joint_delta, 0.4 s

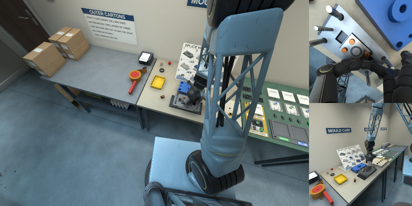R joints -27 26 -29 137 33 21 30, 498 9 36, 2 -2 -100, 51 -86 3, 0, tips 0 -10 151, 30 115 164, 0 7 154, -30 115 165. Torso joints 505. Base. Camera 5 213 789, 51 7 -86, 14 -99 0

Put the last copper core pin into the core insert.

R496503498500498501503500t500506499i500496503m500485493r500495503 T498 B500500500
